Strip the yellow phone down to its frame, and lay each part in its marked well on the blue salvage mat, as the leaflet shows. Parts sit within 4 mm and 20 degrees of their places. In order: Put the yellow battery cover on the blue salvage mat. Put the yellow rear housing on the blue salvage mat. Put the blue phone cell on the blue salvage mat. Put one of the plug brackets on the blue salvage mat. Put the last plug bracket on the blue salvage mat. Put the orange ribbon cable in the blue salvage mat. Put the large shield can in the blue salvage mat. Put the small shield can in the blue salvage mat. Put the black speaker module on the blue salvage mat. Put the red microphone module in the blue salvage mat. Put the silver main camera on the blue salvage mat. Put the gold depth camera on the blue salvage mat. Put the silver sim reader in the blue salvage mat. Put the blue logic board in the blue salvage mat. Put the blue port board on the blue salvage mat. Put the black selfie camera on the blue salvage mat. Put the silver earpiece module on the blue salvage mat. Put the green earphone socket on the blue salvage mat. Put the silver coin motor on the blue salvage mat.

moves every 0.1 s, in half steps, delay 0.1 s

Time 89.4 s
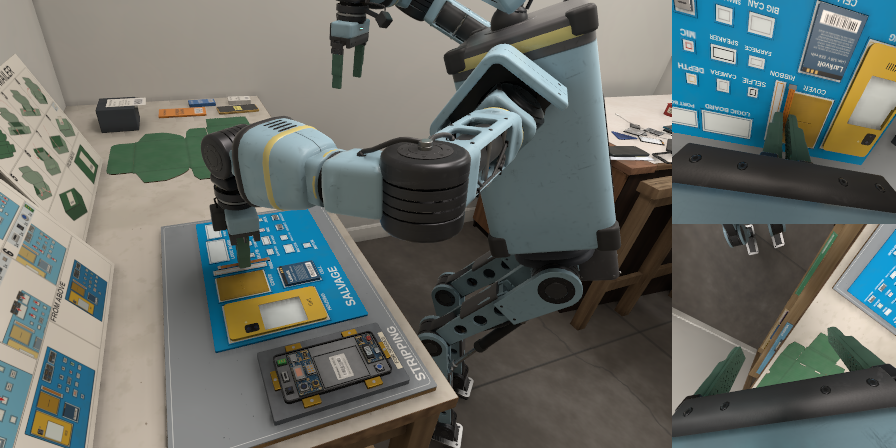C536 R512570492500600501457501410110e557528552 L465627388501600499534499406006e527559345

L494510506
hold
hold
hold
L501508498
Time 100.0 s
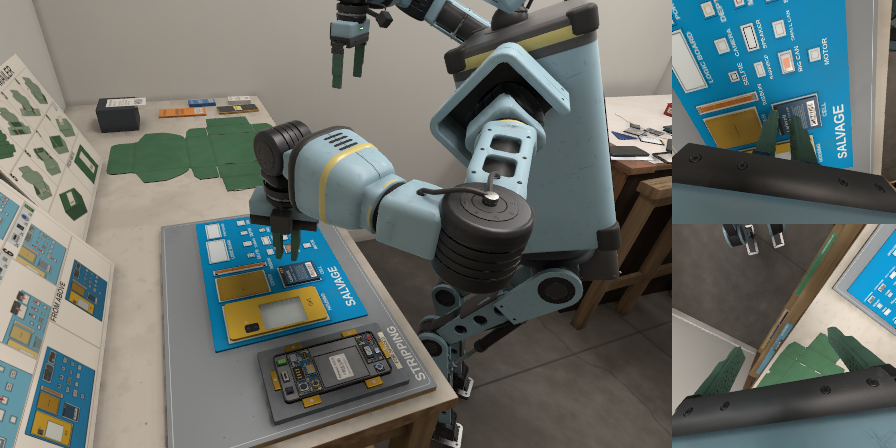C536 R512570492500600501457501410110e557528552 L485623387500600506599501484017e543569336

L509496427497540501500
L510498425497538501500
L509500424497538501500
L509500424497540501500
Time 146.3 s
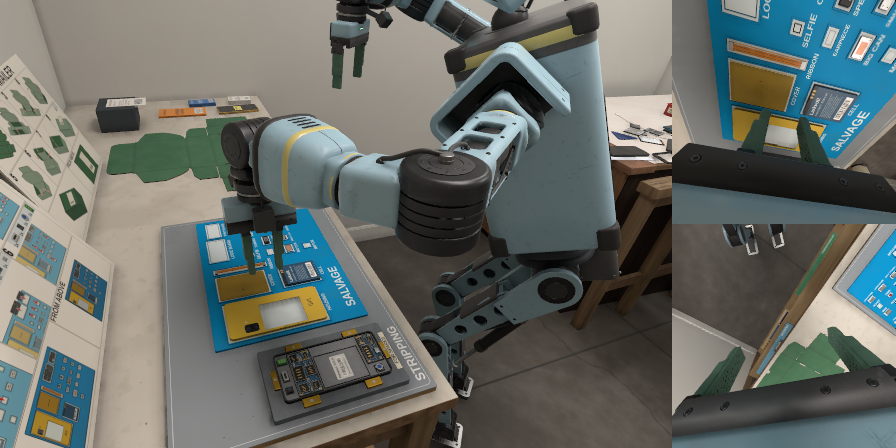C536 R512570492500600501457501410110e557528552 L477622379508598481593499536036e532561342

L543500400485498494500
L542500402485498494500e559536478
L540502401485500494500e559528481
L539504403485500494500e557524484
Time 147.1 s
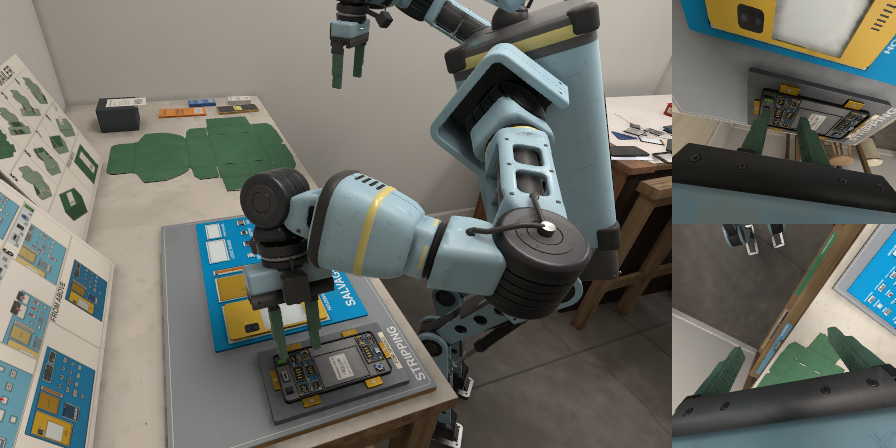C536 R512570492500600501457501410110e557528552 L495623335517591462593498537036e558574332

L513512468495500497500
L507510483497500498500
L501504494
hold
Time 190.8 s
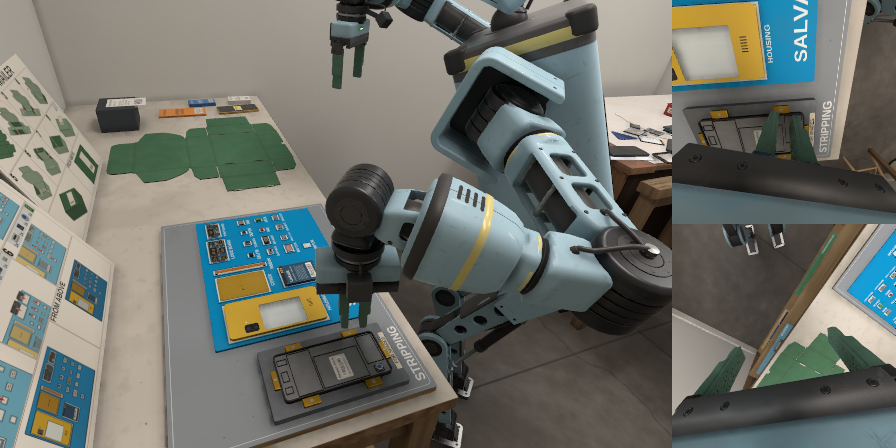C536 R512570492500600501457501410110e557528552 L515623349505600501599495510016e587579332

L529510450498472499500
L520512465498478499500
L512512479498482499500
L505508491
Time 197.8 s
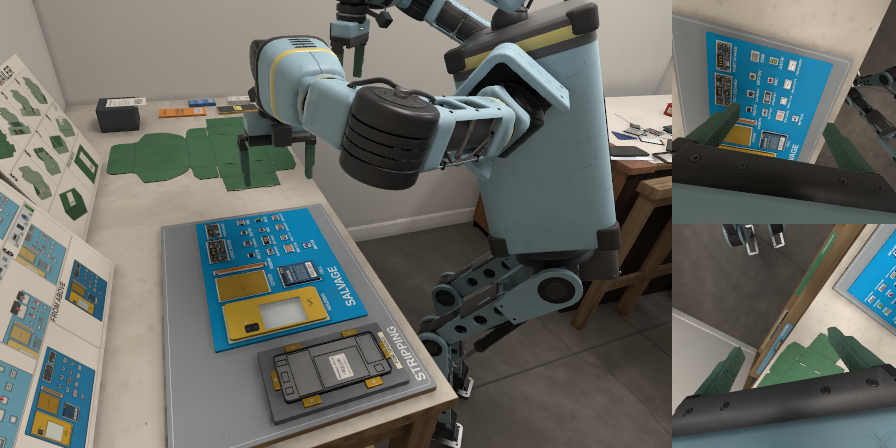C536 R512570492500600501457501410110e557528552 L478600420500600500594500534110e517548355

hold
hold
hold
hold
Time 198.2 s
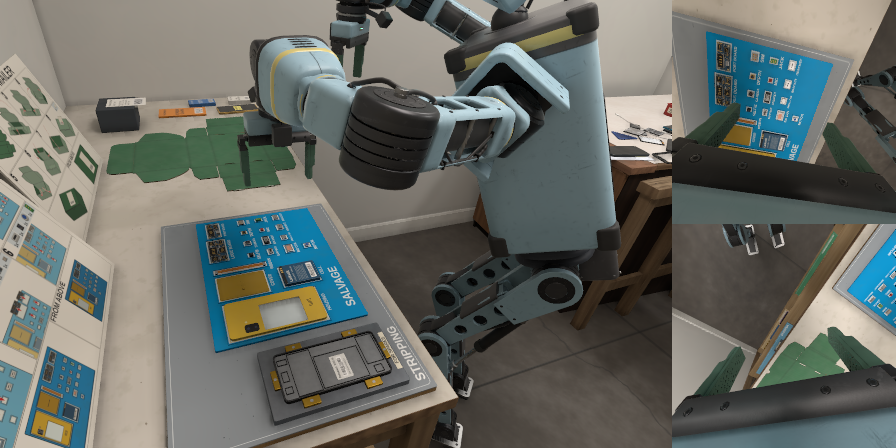C536 R512570492500600501457501410110e557528552 L478600420500600500594500534110e517548355

hold
hold
hold
hold
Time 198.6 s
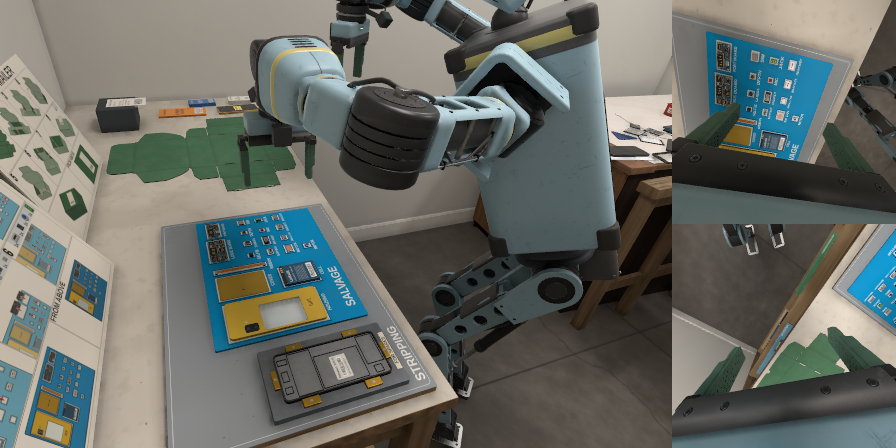C536 R512570492500600501457501410110e557528552 L478600420500600500594500534110e517548355

done
